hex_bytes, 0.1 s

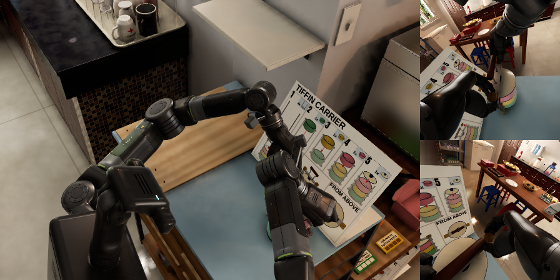R 279 888 594, 14 96 26, 88 0 -47, 18, tips 15 30 124, 24 61 125, 6 64 125, -10 42 56, -22 42 51. L 198 890 714, -13 96 -26, -89 0 46, 19, tips 15 -29 124, 23 -64 125, 6 -63 125, -10 -43 56, -22 -42 51. Base. Camera 1088, 1 73 69, 100 -1 0

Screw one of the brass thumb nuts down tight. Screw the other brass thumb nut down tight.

800800800800800800F747F57D980C80081280280181580D800800800800800800800800800800800800F597F983280E8067E5807800800800800800800800800800800800800
